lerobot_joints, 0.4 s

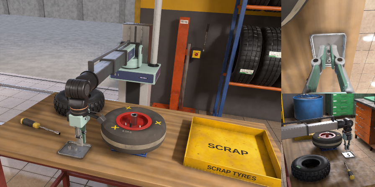R joints -4 92 222 221 0 -92 -86, 951 56 56, 0 0 -100, 100 0 0, 9. Torso joints 566. Base. Camera 1614 427 586, -90 -19 -39, -23 97 5
{"j1.pos": -3.5, "j2.pos": 91.8, "j3.pos": 221.5, "j4.pos": 221.5, "j5.pos": 0.1, "j6.pos": -91.8, "j7.pos": -86.2, "grip.pos": 9, "t1.pos": 565.8, "forward.pos": 0.0, "left.pos": 0.0, "turn_left.pos": 0.0}

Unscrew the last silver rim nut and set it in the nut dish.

{"j1.pos": -3.5, "j2.pos": 91.0, "j3.pos": 221.5, "j4.pos": 221.5, "j5.pos": 0.1, "j6.pos": -91.1, "j7.pos": -86.3, "grip.pos": 0, "t1.pos": 565.7, "forward.pos": 0.0, "left.pos": 0.0, "turn_left.pos": 0.0}
